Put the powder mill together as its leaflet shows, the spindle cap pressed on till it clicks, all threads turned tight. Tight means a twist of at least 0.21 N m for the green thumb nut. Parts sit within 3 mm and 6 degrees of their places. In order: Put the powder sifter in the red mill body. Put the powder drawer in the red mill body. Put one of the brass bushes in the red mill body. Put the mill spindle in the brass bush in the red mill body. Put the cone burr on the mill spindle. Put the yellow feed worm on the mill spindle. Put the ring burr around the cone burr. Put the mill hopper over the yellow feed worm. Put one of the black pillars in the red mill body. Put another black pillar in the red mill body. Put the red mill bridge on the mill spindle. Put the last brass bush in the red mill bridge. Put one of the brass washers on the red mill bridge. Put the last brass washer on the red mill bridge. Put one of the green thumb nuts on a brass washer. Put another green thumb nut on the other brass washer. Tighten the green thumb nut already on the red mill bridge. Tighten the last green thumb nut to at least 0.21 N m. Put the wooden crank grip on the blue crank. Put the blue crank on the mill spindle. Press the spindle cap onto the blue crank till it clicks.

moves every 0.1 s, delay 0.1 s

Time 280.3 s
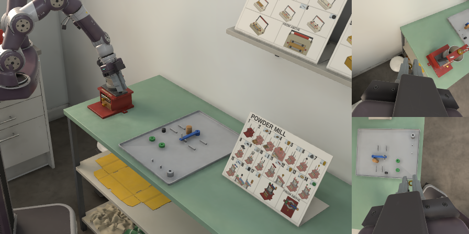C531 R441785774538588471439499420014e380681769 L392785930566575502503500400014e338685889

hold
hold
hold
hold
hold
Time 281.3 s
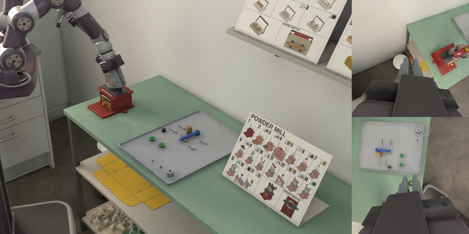C531 R440786780538588472442500419014e378681778 L387785934566575504506500400014e331685895

hold
hold
Le498505494
Re501499500 Le496508491
hold
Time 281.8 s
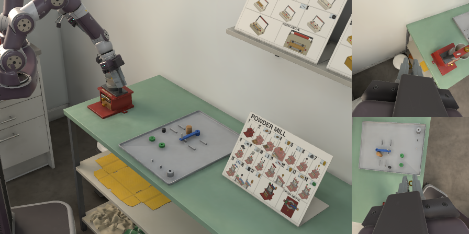C531 R440786780538588473442500419014e378682777 L387785934566575504506500400014e330686894

hold
L500502495500500502500
L502503491499500506500
L506506480498500513500
L510510469497499519500
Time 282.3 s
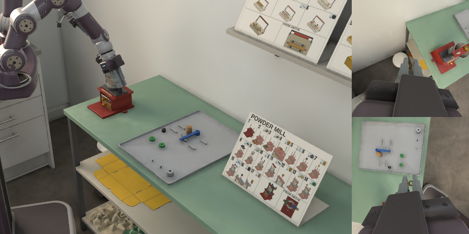C531 R440786780538588472442500419014e379681778 L388787930558581503506499400014e333685891

L514512461498498523500
L516513457501498524500e536491480
L515510463504497518500e531495477
L512506473506497509500e521498481
Re498503499 L509505479507498503500
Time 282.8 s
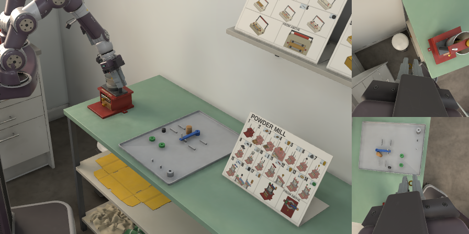C531 R441786780538588473442500419014e379681778 L395793913529596508510505401014e346681882

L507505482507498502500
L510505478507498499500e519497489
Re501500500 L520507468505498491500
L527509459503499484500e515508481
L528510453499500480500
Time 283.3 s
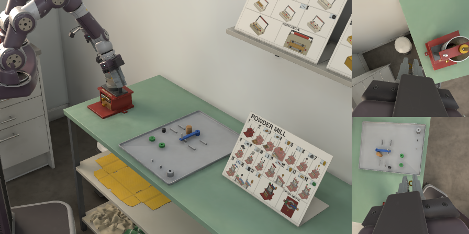C531 R441786780538588472442500419014e379681778 L404798898537591520515515402014e356682872

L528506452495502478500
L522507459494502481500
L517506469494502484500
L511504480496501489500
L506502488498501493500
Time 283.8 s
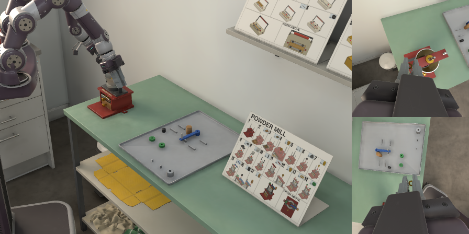C531 R441786780538588473442500419014e379681778 L415801879561578511515503401014e362688867

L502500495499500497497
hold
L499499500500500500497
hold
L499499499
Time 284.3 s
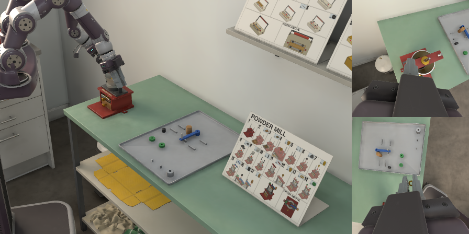C531 R441786780538588473442500419014e379681778 L416801877565576510515501401000e363690866

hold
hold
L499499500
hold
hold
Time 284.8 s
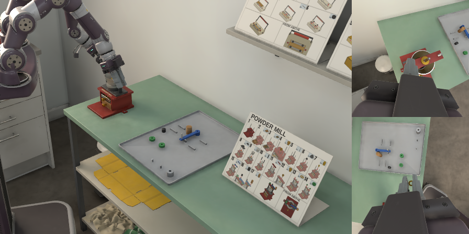C531 R441786780538588473442500419014e379681778 L416801877564576510515501401000e363690866

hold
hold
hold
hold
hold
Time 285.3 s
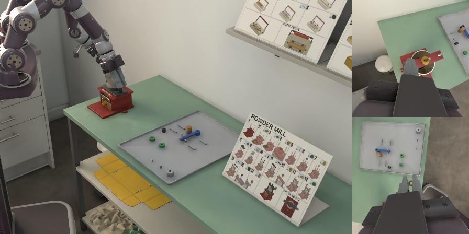C531 R441786780538588473442500419014e379681778 L416801877564576510515501401000e363690866

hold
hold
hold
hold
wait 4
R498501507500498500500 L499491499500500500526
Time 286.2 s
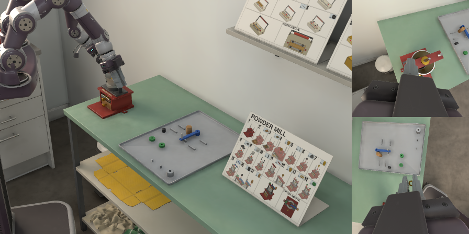C531 R441786780538588473442500419014e379681778 L416801877564576510515501401000e363690866

R497503517500495499500 L497484501500499501500
R496506531501490499500 L485480509500497505500
R494508542501487499500 L472481520500493510500
R493510550501485500500 L460484529500490515500
R493511555501483500500 L453490533499489518500
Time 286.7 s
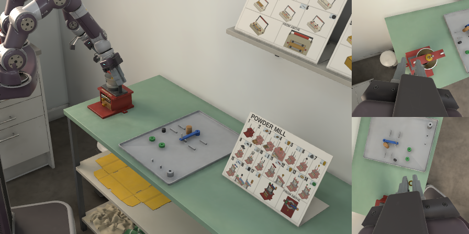C531 R439789795543588479455500411014e378683783 L408793882556582515521503402026e356681866

R493511558502482499500 L450493535497488519500
R493512557502483499500 L450493536497488518500
R493512556501483500500 L450493535495488517500e477492512
R493511556502482500500 L450492534492488516500
R492511556502482499500 L448490535490489514500
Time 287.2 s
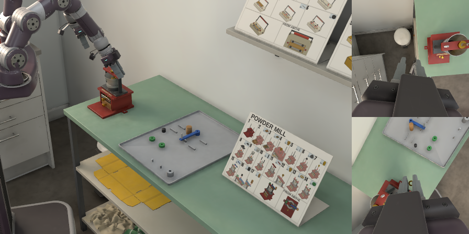C531 R436796828547588496488502401014e376693799 L381789903521596516541506409026e341673873

R492510555502483499500 L449491532489489513500
R493509549502485500500 L456493528490490512500
R495508540502487500500 L464494523492492510500
R497505528502490500500 L474495515495494507500
R498503517501494500500 L483496509497496505500
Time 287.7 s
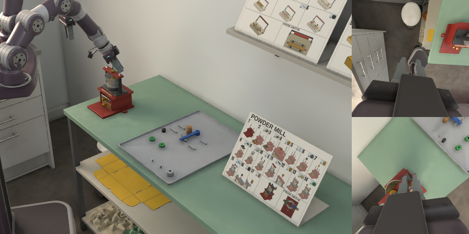C531 R434802852547588509512504401014e375701809 L361786917503600501554500416026e334673882

R498500507501497500500 L491497503498498503500
hold
hold
hold
hold
hold
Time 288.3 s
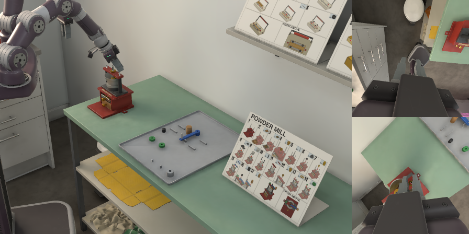C531 R433802854547588511515504401014e375702810 L359785918500600499556500417026e334673883

L499500499
L498500499
hold
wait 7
R499500499
R499503499
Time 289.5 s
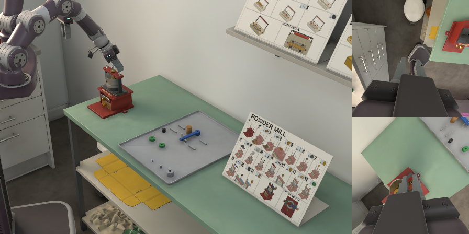C531 R433802854547588511515504401014e375702810 L358785919500600500556500417026e334673883

R500504499
R500504499500500500500
R499504499
R499505498
R499504498
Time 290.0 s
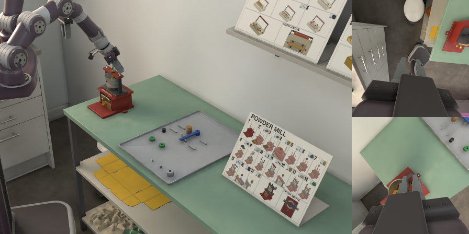C531 R433804854547588511515504401014e376704810 L358785919500600500556500417026e334673883

R499504498
R499504499
R499504499
R499503499
R499503498
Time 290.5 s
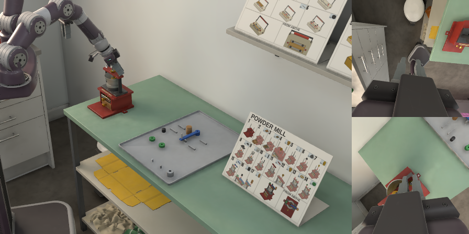C531 R433807854547588511515504401014e376706811 L358785919500600500556500417026e334673883

R499502498
hold
R499500499
hold
hold
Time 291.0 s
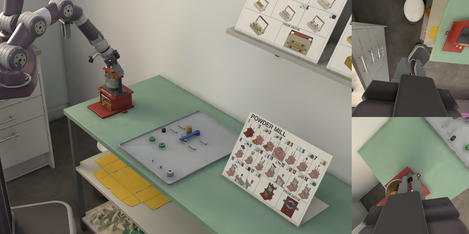C531 R433808854547588511515504401014e376707811 L358785919500600500556500417026e334673883

R499499499500500500510
hold
hold
R500499498
R500496498
R499489498
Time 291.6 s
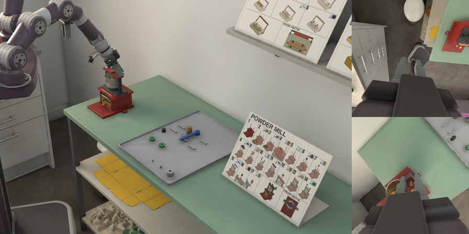C531 R434808854547588511515504401024e376706811 L358785919500600500556500417026e334673883

R499482492500500501500
R500476480499500503500
R502476465499500505500
R503480453498500506500
R503483446498500507500
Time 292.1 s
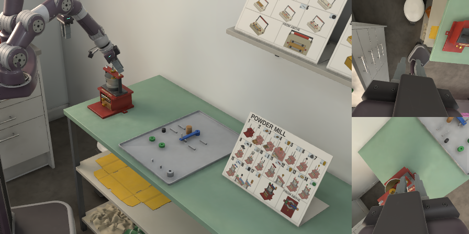C531 R434799847543590510515504401024e376697805 L358785919500600499556500417026e334673883

R503484445498500507500
R503484445498500507500
R503485445498501508500
R503485448498501507500
R502487456498500506500
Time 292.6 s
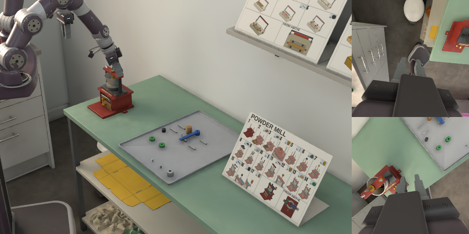C531 R435791819532595508515503401024e379684789 L358785919500600499556500417026e334673883

R501490464498500505500
R501493475498500504500
R500496485
hold
R499499497
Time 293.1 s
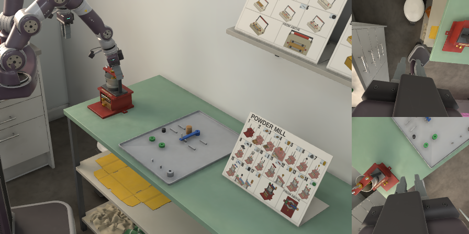C531 R436786803524597506515502401024e380679779 L358785919500600500556500417026e334673883

hold
hold
hold
R501499498500496500536 L504499495500503500534
R503499497500491501500 L509499490500508500500
R505499494499484501500 L517499483500515500500
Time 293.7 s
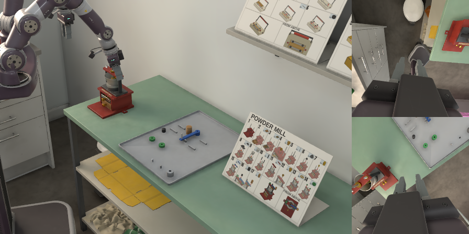C531 R437786803523597507521502402059e381680779 L360785917500600499551500414060e335673883

R508499492499477501500 L525499476500522500500
R509499491499473502500 L530499472500526499500
R510499491499470502500 L533499469500528499500
R509499491498468501500 L534500468500530499500
R509499490498469501500 L534500468500530499500
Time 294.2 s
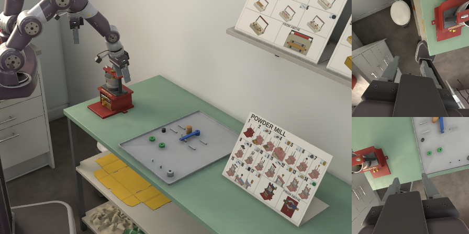C531 R442786799514598514565501424060e386682774 L376785902500600500506500400060e343673875

R510499490497469501500 L534500468499530499500
R510499490497469501500 L534499468499530500500
R510499490498469500500 L535499468499530500500
R509499490498470500500 L534500469500530499500
R507499491498474500500 L534500469500530499500
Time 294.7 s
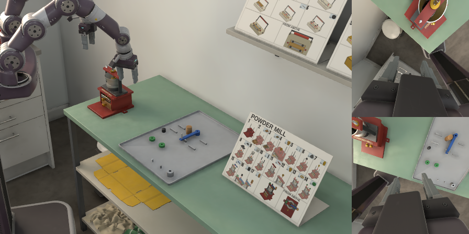C531 R448786794504599516596501471060e391687771 L395786886499600501453500411060e353676867

R506499493498478499500 L534499468499530499500
R505499495498484499500 L534499468499530499500
R502500497499490500500 L533500470499529499500
R501499498 L529500474499525499500
L524500479499521499500
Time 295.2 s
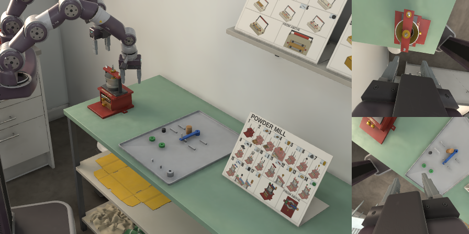C531 R450786791500599514600500497060e394690770 L412786870499600500415500447060e362681859

L516499485500515499500
L510499490500509499500
L504499495
hold
hold
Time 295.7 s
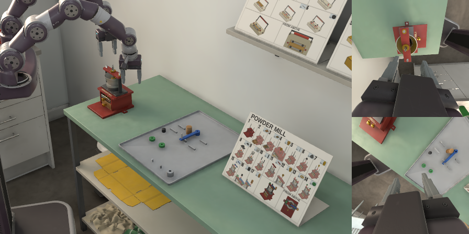C531 R450786791500599514600500497060e394690770 L417786865500600500408500460060e365683857

hold
L499499500500501500500
R498499500
R498499501 L499499500500500500500
hold
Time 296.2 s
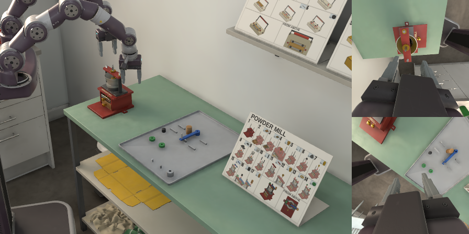C531 R450786792500599514600500497060e394690770 L417786865500600500408500461060e365683857

hold
hold
B499503502
B495512509
B489525518
B483537526
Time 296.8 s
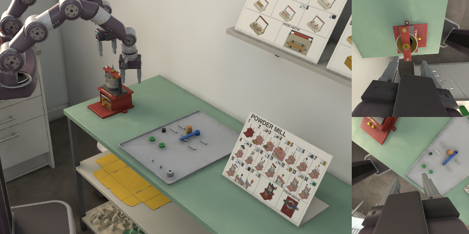C531 R449787796500599515600501498060e391690777 L415786868500600501409500459060e360683863

B478547533
B475552538
B474556540
B475554539
B476551537
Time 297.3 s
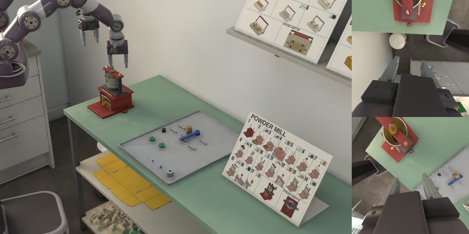C531 R430786834499599514600500510060e378689804 L388786902500600500414500449060e338682886

B480543532
L500499497 B485534525
B490522516
B496511508
B502511508
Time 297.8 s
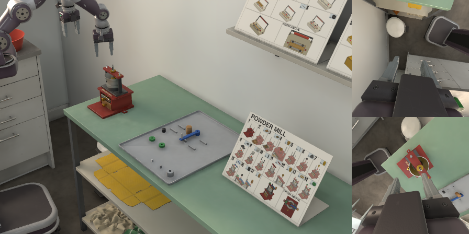C531 R411786864497599513598500520060e363690829 L362786928500600500420500440060e314683907

B506522516
B509536527
B512548536
B513555540
B513556541
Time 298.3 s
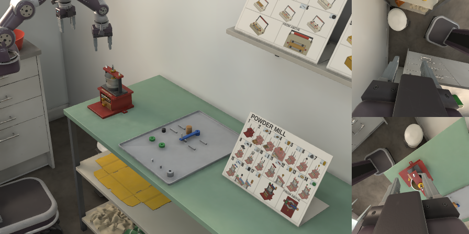C531 R405786894495599514596500529060e357690860 L350786952500600500426500433060e301683932

B513552539
B511543533
B508531524
B504516512
B505505503
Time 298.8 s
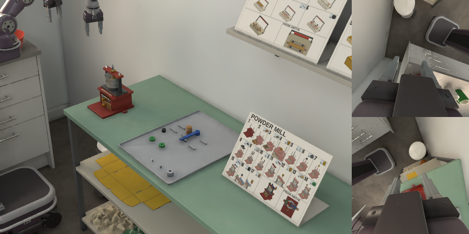C531 R391786931494599512592500540060e350690886 L330786983500600500434500425060e287682952

B513501500
B525500500
B537501499
B546502499
B551503500
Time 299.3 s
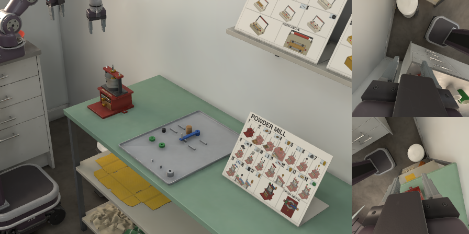C531 R399786939494599513592500540060e360690898 L338785990500600501434501425060e297683964

B553503500
B552503500
B547503499
B541502499
B531502500
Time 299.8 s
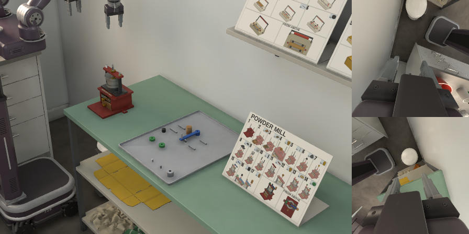C531 R418786956494599513592500540060e376690913 L357786999500600500434500425060e313682978

B519501500
hold
hold
hold
hold
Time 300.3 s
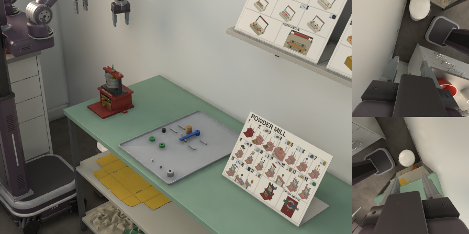C531 R424786962494599513592500540060e382689918 L363786999500600500434500425060e319682984

hold
hold
hold
hold
hold
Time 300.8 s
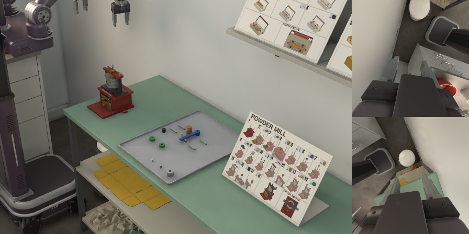C531 R425786962494599513592501540060e383690919 L364786999500600500434500425060e320683984

hold
hold
hold
hold
hold
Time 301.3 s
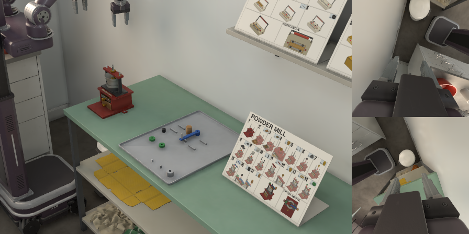C531 R424786962494599513592500540060e383690919 L363786999500600500434500425060e320683984

hold
R498498499 L499499499500500500496
R495493501502504501500 L499499499
R490485503504508502500 L499499499500500500496
R483473506508515503500
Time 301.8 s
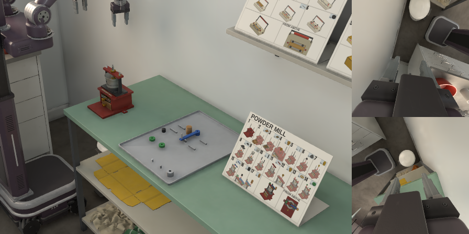C531 R423784962494599515593500536060e381687917 L363786999500600500434500425052e320683984

R476462508512521503500 L498499499500500500496
R471455509514525502500
R470452510515526502500 L499499499500500499496
R470450511516527501500 L499499500
R471450511516527499500 L499499500500500500496
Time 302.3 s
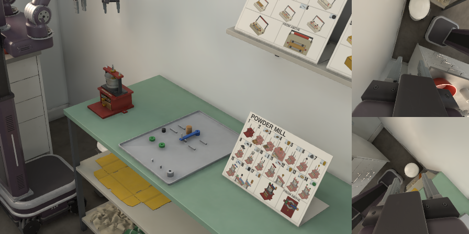C531 R412766967501593536600499501060e368673909 L363786999500600500434500425044e319683984

R472450510516527498500
R474452509515526497500
R477457507512523496500
R481464505510519496500
R486473504508514497500
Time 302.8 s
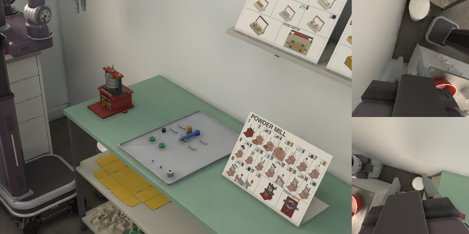C531 R398741972528580553589499454060e345661894 L363786999500600500434500425040e320683984

R490482503505509498500
R495490502503505499500
hold
hold
hold
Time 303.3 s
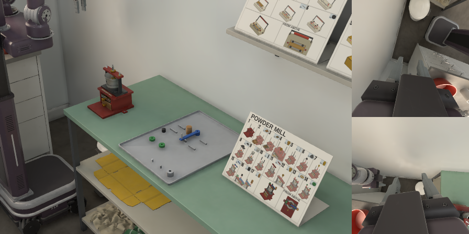C531 R394733974539574554581500441060e340659889 L363786999500600500434500425040e320683984

hold
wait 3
L499500501501500500500
L497504506502501500500
L494511517505504499500
L489521532508507498500
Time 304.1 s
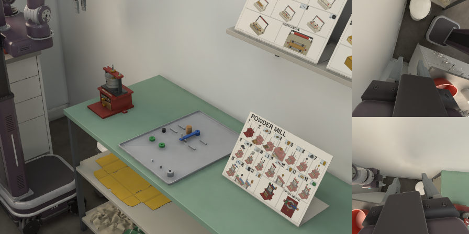C531 R394733974539574554581501441060e340659889 L363787999500600501434501425040e320683985

L485530545512511497500
L480538554514515497500
L477543556516520496500
L474548552516524494500
L476550543515529492500
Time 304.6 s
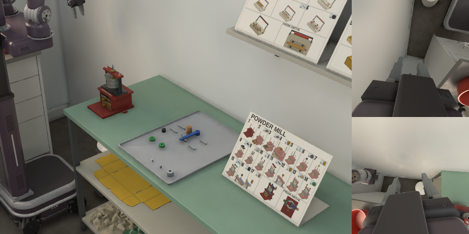C531 R395733974539574554581501441060e340659889 L354807999510597522416520449040e318697999

L483546530515535489500
L497540516516544486500
L519528503520555484500
L539514488527564481500
L549500475532567479500
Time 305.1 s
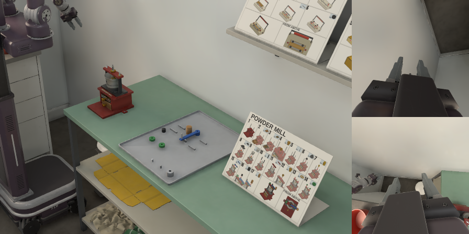C531 R394733974539574554581500441060e340659889 L354828999552582525416544531040e310718999

L546491466534564478500e498533510
L538487460533557478500e501529509
L526487460529547478500e502525507
R499499499 L516488462524539479500
L508490468518530482500
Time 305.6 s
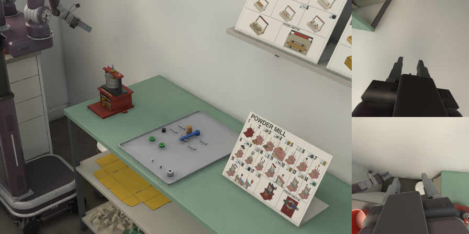C531 R394733974539574554581500441060e340659889 L373825999585553491496522597040e311730999

L503493476512521487500
L501495485507512491500
hold
L500498497
L500498498500501500500
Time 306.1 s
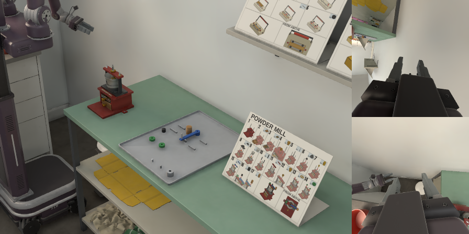C531 R394733974539574554581500441060e340659889 L375822999588538472531500595040e310735999

hold
B500500499
B503500490
B507501473
B512502455
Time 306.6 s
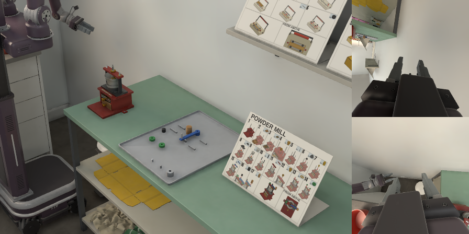C531 R395733973540574554580500440060e340659889 L376821999587538470533500595040e312735999

B515502443
B516501438
B515501442
B512501453
L497498498 B508501470
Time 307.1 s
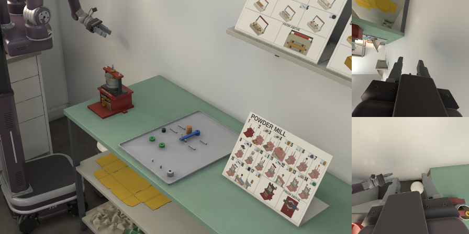C531 R414733955550574544565501424060e341659884 L407822999579539452552500585040e344735999

B503501487
hold
hold
hold
hold
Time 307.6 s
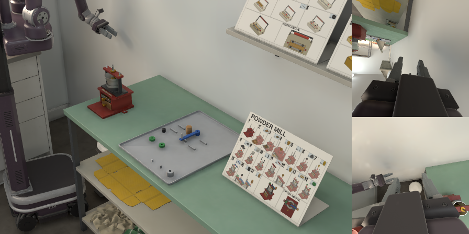C531 R415733952552574542563500422060e341659884 L410821999577538449555500584040e347735999

hold
hold
R498499498
hold
hold
